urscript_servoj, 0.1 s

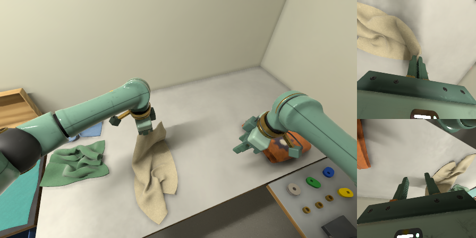R joints 22 48 -25 124 92 -110 30, 397 -238 993, 22 26 -94, -76 65 0, 42. L joints 66 16 -76 75 89 -104 14, 522 80 940, 11 3 -99, 96 24 12, 3. Torso joints 425. Base. Head -6 49. Camera 117 -8 1459, 66 -7 -75, -10 -100 0
servoj([0.3782, 0.8408, -0.4395, 2.1686, 1.6118, -1.9154, 0.5276]) # right
rq_move(158) # right
servoj([1.1520, 0.2769, -1.3333, 1.3155, 1.5603, -1.8220, 0.2412]) # left
rq_move(249) # left
set_torso([0.425])
set_base([0.000, 0.000, 0.0000])
set_head([-0.0998, 0.8499])

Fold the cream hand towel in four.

servoj([0.3777, 0.8410, -0.4389, 2.1683, 1.6121, -1.9146, 0.5265]) # right
servoj([1.1288, 0.2405, -1.3210, 1.1908, 1.4722, -1.7228, 0.1227]) # left
rq_move(255) # left
set_base([0.000, 0.000, -0.0001])
